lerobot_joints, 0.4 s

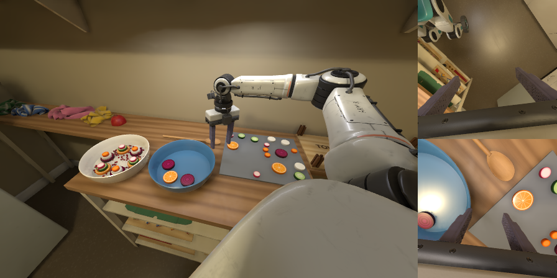R joints 112 69 -117 93 -82 84 40, 454 -433 941, -1 1 -100, -32 -95 -1, 70. L joints 14 136 3 93 137 -104 4, 304 447 1235, 0 0 -100, 0 100 0, 128. Torso joints 363. Base. Head -43 38. Camera 133 -59 1345, 58 -54 -61, -68 -73 0
{"right_j1.pos": 112.4, "right_j2.pos": 69.2, "right_j3.pos": -116.5, "right_j4.pos": 92.6, "right_j5.pos": -81.8, "right_j6.pos": 84.4, "right_j7.pos": 39.9, "right_grip.pos": 54, "left_j1.pos": 13.9, "left_j2.pos": 136.0, "left_j3.pos": 2.9, "left_j4.pos": 93.1, "left_j5.pos": 137.1, "left_j6.pos": -103.5, "left_j7.pos": 4.5, "left_grip.pos": 100, "t1.pos": 362.8, "forward.pos": 0.0, "left.pos": 0.0, "turn_left.pos": 0.0, "pan.pos": -43.1, "tilt.pos": 37.8}

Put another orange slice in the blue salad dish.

{"right_j1.pos": 111.5, "right_j2.pos": 72.0, "right_j3.pos": -116.7, "right_j4.pos": 78.8, "right_j5.pos": -82.2, "right_j6.pos": 85.3, "right_j7.pos": 23.7, "right_grip.pos": 58, "left_j1.pos": 13.9, "left_j2.pos": 135.9, "left_j3.pos": 2.9, "left_j4.pos": 93.2, "left_j5.pos": 137.1, "left_j6.pos": -103.5, "left_j7.pos": 4.5, "left_grip.pos": 100, "t1.pos": 362.9, "forward.pos": 0.0, "left.pos": 0.0, "turn_left.pos": 0.0, "pan.pos": -43.0, "tilt.pos": 37.8}
